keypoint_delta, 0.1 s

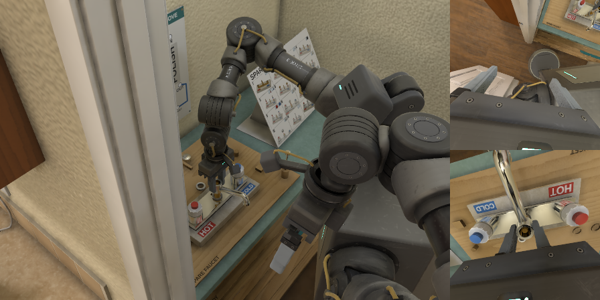R -29 1004 896, 0 100 -1, -62 -1 -78, 32. L 109 575 400, -21 98 2, 55 10 83, 110. Base. Camera 1129, 0 69 72, 100 0 0

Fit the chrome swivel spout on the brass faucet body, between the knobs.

R500506500494500493505500507 L500500500 B500500500
